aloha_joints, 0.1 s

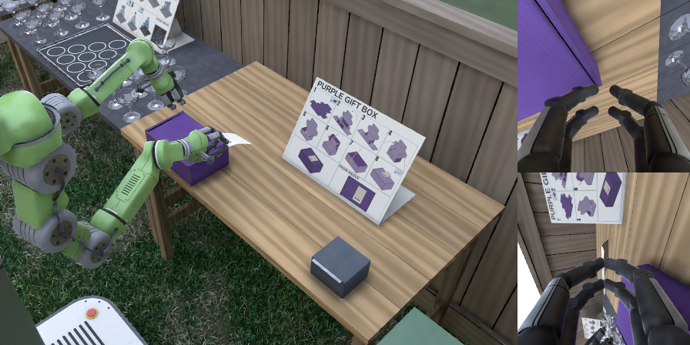R joints -15 -13 28 97 0 -52 -152, 640 -87 947, 92 7 -38, -37 -3 -93, 0, tips 19 -5 145, 18 5 145, -18 5 146, -18 -5 145. L joints 1 11 53 47 35 -105 -85, 685 207 924, 42 -2 -91, 42 89 17, 15, tips 19 15 146, 18 -15 146, -18 -15 146, -18 15 147. Torso joints 695. Base. Camera -138 -1112 2033, 49 53 -69, 74 -68 0
[0.023, 0.194, 0.928, 0.827, 0.606, -1.828, -1.486, 0.12, 0.019, 0.015, 0.146, 0.018, -0.015, 0.146, -0.018, -0.015, 0.146, -0.018, 0.015, 0.147, -0.266, -0.226, 0.484, 1.691, -0.003, -0.910, -2.659, 0.00, 0.019, -0.005, 0.145, 0.018, 0.005, 0.145, -0.018, 0.005, 0.146, -0.018, -0.005, 0.145, 0.695, 0.000, 0.000, 0.000]

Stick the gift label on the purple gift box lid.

[0.019, 0.194, 0.929, 0.828, 0.601, -1.829, -1.482, 0.12, 0.019, 0.015, 0.146, 0.018, -0.015, 0.146, -0.018, -0.015, 0.146, -0.018, 0.015, 0.147, -0.260, -0.228, 0.485, 1.692, 0.005, -0.907, -2.666, 0.00, 0.019, 0.017, 0.131, 0.018, -0.027, 0.123, -0.018, -0.028, 0.122, -0.018, 0.028, 0.122, 0.695, 0.001, 0.006, 0.001]
